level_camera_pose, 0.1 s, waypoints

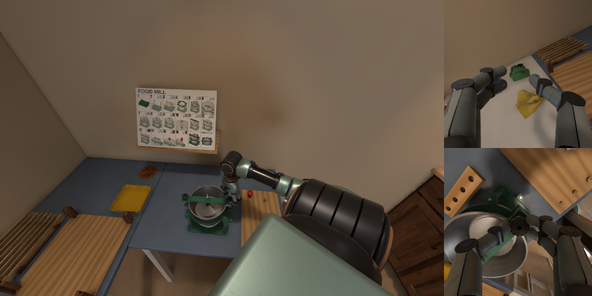R 37 687 451, 0 100 0, 65 0 -76, 21, tips 0 -19 145, 12 19 146, -12 19 146. L -585 532 -57, -91 34 23, 36 39 85, 32, tips 0 25 145, 12 -24 147, -12 -24 147. Base. Head -48 40. Camera 896, 0 64 77, 100 0 0
R509672363500600500565500424021t500500500i500500500m500500500 L354633236409534523536539585032t500500500i500500500m500500500 B500500500 E500500

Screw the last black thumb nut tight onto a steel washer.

R509672363500600500526500404005t500524489i500483494m500480492 L354633236409534524537539585033t500501500m500499500 E501501
